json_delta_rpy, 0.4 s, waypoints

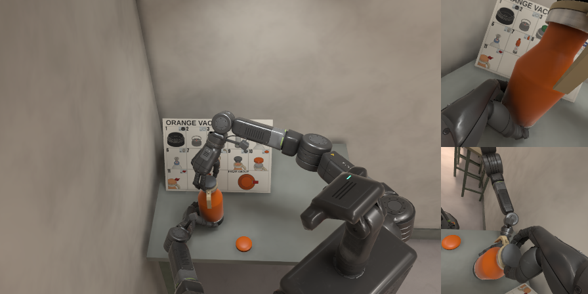R 567 -51 229, 0 2 -100, -16 99 2, 47, tips 15 16 124, 24 78 125, 6 78 125, -10 43 56, -22 42 51. L 568 -40 25, -21 -78 -59, -97 26 1, 85, tips 15 2 125, 23 -98 125, 6 -98 125, -10 -43 56, -22 -42 51. Base. Camera -180 473 1418, 53 -41 -74, -65 -76 -4

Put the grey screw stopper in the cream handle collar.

{"right": {"position": {"x": 0.1, "y": 0.9, "z": -2.2}, "rotation": {"roll": -0.3, "pitch": 0.0, "yaw": -24.3}, "grip": 0.34, "thumb": {"thumb_x": 1.0, "thumb_y": 20.9, "thumb_z": -3.9}, "index": {"index_x": -1.3, "index_y": -10.6, "index_z": -1.6}, "middle": {"middle_x": -0.1, "middle_y": -11.6, "middle_z": -2.9}, "ring": {"ring_x": -0.1, "ring_y": 0.2, "ring_z": -0.2}, "little": {"little_x": 0.4, "little_y": 0.0, "little_z": 0.1}}, "left": {"position": {"x": 0.3, "y": 0.3, "z": 0.4}, "rotation": {"roll": 0.0, "pitch": 0.1, "yaw": 0.0}, "grip": 0.73, "thumb": {"thumb_x": 2.4, "thumb_y": -31.4, "thumb_z": -0.1}, "index": {"index_x": 0.0, "index_y": 14.0, "index_z": 2.0}, "middle": {"middle_x": -0.4, "middle_y": 17.0, "middle_z": -0.8}, "ring": {"ring_x": -0.2, "ring_y": 0.2, "ring_z": -0.2}, "little": {"little_x": 0.4, "little_y": 0.0, "little_z": -0.1}}, "base": {"forward": 0.1, "left": -0.1, "turn_left": 0.0}}
